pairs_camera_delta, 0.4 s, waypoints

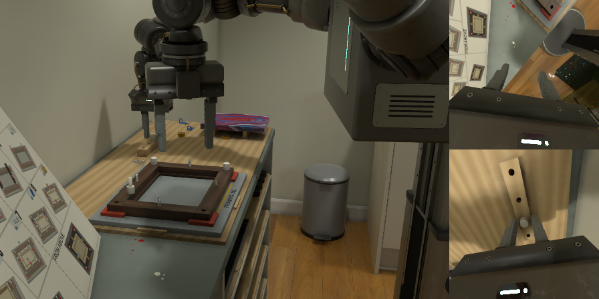R -208 -45 1462, 0 95 32, -98 -7 19, 30. L -60 -13 774, -1 95 32, 97 -7 21, 62. Base. Camera 472, 1 -95 -32

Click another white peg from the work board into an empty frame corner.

R: position x=+0 y=+0 z=+0 rotation rx=+0.0 ry=+0.0 rz=+0.1 grip=-28 | L: position x=+0 y=+0 z=+0
